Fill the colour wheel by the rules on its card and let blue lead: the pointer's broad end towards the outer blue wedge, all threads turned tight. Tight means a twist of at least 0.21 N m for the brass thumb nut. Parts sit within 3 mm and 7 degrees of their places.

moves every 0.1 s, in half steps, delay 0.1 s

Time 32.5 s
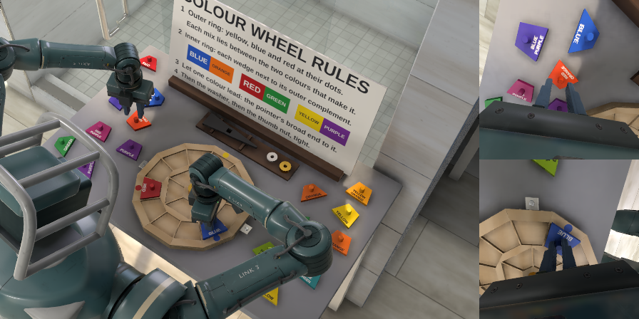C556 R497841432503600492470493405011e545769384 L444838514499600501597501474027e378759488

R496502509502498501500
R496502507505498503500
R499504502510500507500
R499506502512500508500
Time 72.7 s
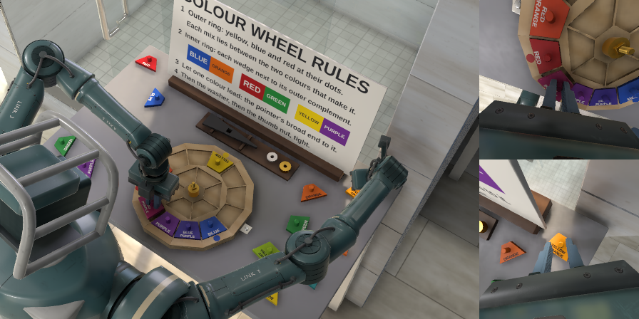C556 R594838463496590543600500510026e545779384 L462838445492600496589506456012e406757484

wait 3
L499500502
hold
L499500502
hold
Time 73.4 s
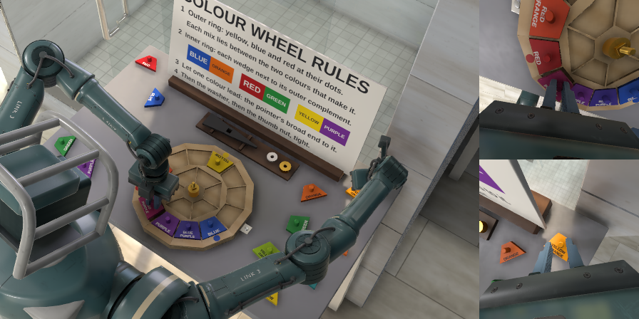C556 R594838463496590543600500510026e545779384 L462838445492600496589506456012e406757484

hold
L498508499
L498514499
L500514500
L503510502
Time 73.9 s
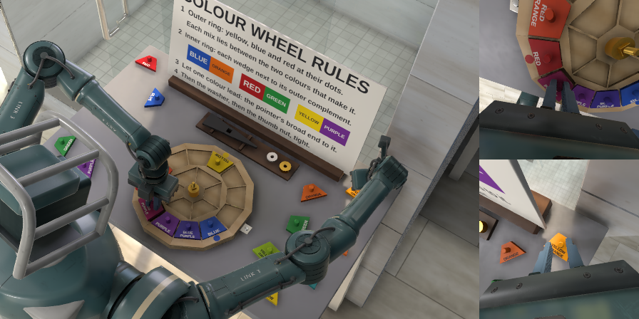C556 R594838463496590543600500510026e545779384 L462840445492600496589506456012e406758484

L506506502e511498495
L509504504501500498500
L508504505504500493500
L505506503505500489500
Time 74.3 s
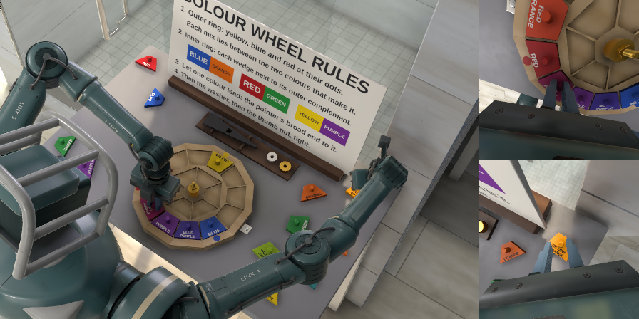C556 R594838462496590543600500510026e545779384 L463841446492600497589506456012e408757484

L500506500505500489500
L498506499504500491500
L498506499
hold
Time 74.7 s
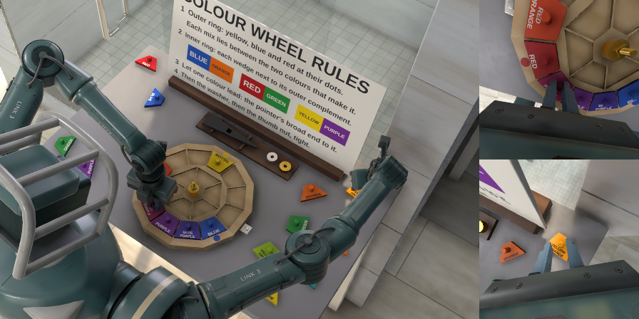C556 R594838463496590543600500510026e545779384 L463841446500600501590500456012e406756484

hold
L500500500500500500500
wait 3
L500500500500500500515
hold
hold
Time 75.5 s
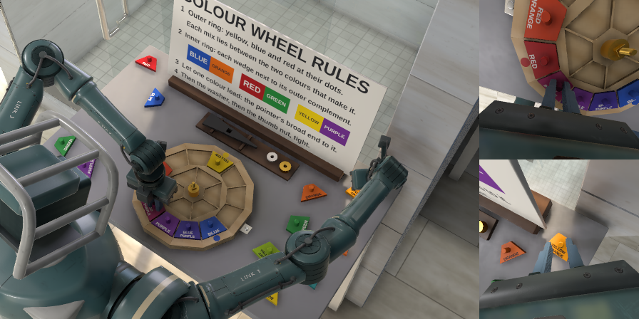C556 R594838463496590543600500510026e545779384 L463841446500600501590500456018e406756484

hold
R496498492497498501500 L499492502
R483490475493494500500 L495474504
R469484453487488498500 L480460513
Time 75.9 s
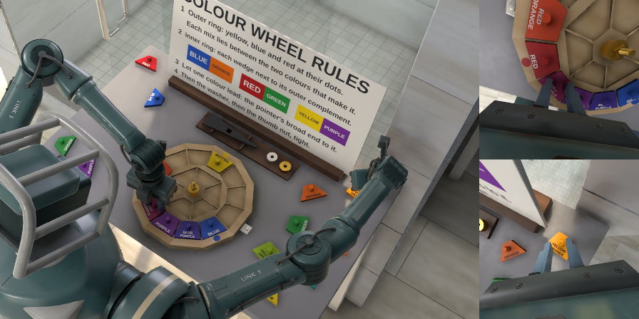C556 R593838461495591541599500511026e546779384 L463840446500600501590500456027e405756484

R455482427479482496500 L445460533500498500500
R449488421474480495500 L413470555
R456498435479484496500 L396482568e364494511
R471506460487488498500 L392490570e358502498
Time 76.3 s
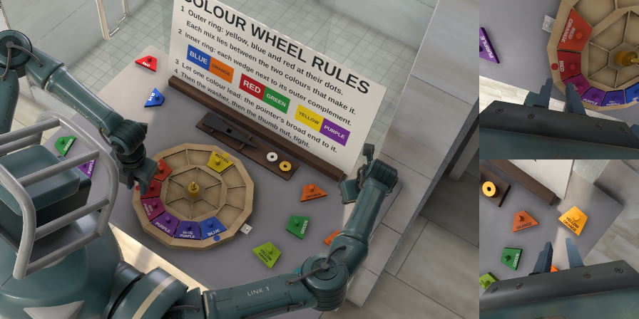C556 R583835447494596527597500523026e552772368 L449833455500600501590500457027e390753487

R487508480 L391496572501498503500e353512487
R497502493 L392500570
L398506564
L410514556
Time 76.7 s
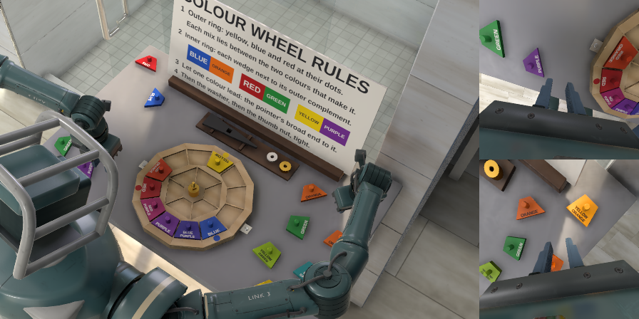C556 R581836443493597523596500527026e553771364 L426832469500600500590500457027e359755484

L434520543
L458520527502498501500e451532480
L481512514e481524492
L495504504e494506498
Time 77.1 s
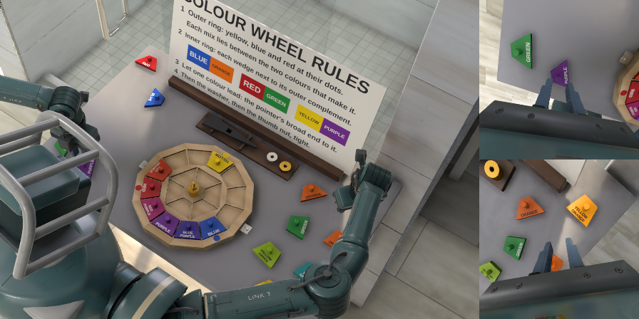C556 R581836443493597523596501527026e552770364 L414835477500600500591500458027e341763478

Le502498501
hold
hold
B503500500
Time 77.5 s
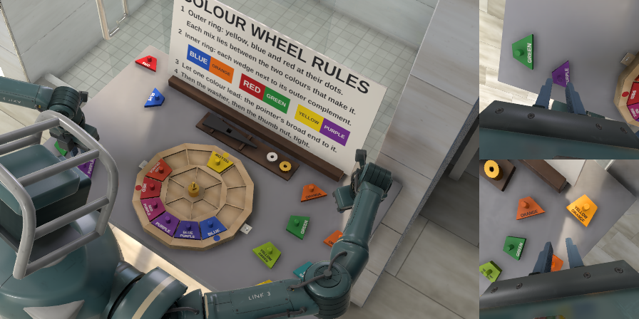C556 R581836443493597523596501527026e552770364 L414836477500600501591501458027e340764478

B514500500
B530500501
B542500501
B546500501
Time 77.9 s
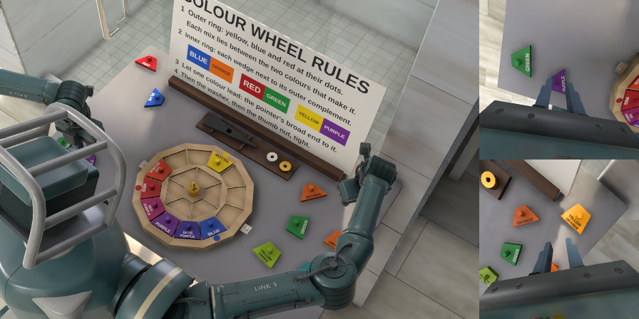C556 R585835450493597523596500527026e556770369 L418835484500600501591501458027e344764482

B540500500
B526500500
hold
hold
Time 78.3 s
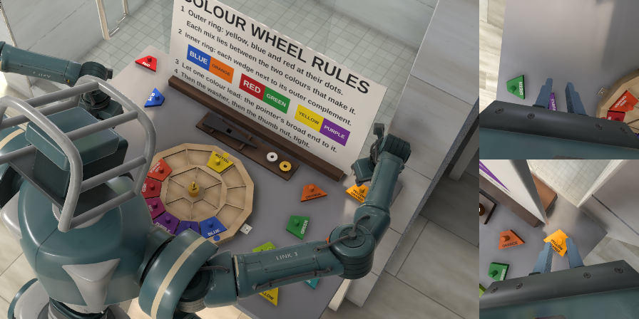C556 R594836463493597523596501527026e565770383 L427836497499600501591501458027e353764496

hold
hold
hold
hold
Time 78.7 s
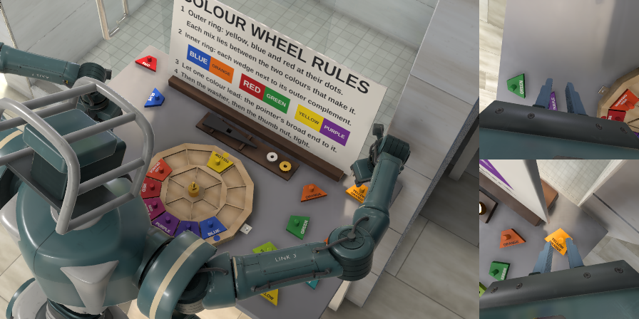C556 R593836462493597523596501527026e565770383 L426836496499600501591501458027e353764496

R500516500
R502532501
R503542502
R502542501
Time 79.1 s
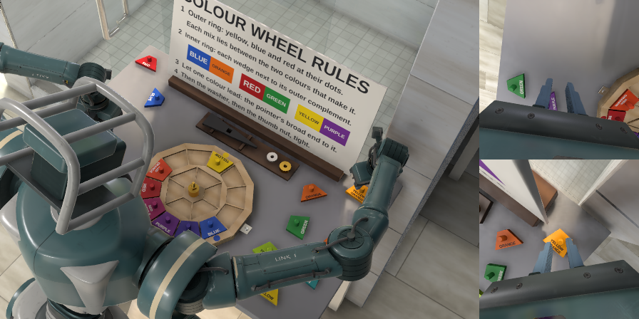C556 R593840462493597523596501527026e565772383 L426836496500600501591501458027e353764496

R500532500
R500522500498500499500
hold
hold
